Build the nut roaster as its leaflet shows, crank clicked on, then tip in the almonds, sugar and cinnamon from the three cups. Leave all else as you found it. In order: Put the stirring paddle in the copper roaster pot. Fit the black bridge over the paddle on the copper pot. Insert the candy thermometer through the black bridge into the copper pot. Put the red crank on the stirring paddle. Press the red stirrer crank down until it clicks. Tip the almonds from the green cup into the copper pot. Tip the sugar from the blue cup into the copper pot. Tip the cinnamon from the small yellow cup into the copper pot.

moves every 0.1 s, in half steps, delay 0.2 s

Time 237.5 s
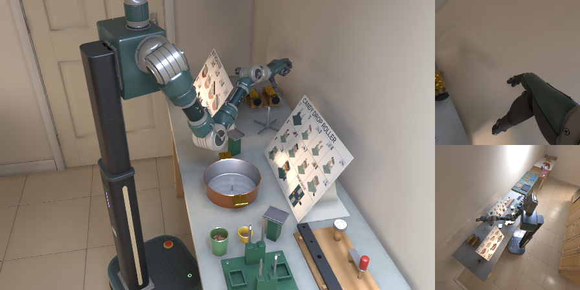C535 R569700656545581537558442557096t515488623i524605624m506606625r490540566l479539560e493704556

R482554474515522567500e522494480
R480542475511522558500e519494482
R483534478507520548500e516494485
R485528481504516540500e513494487
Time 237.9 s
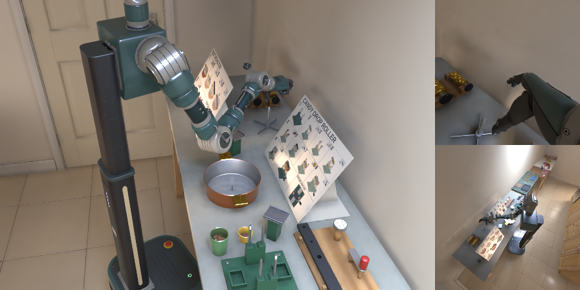C535 R564714650507589545588473539096t515488623i524605624m506606625r490540566l479539560e497704551

R486520486504512530500e511494491
R490512490501508520500e508496494
R492508493500506510500e505498496
hold
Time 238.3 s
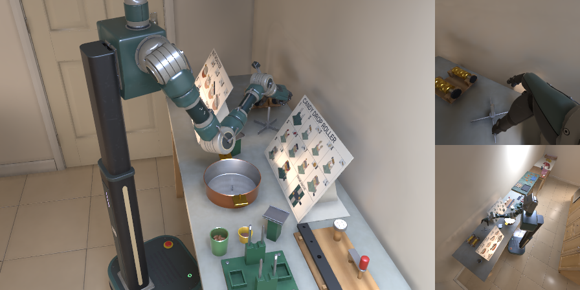C535 R561719647489587548596497529096t515488623i524605624m506606625r490540566l479539560e499703549

hold
hold
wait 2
R496498501
hold
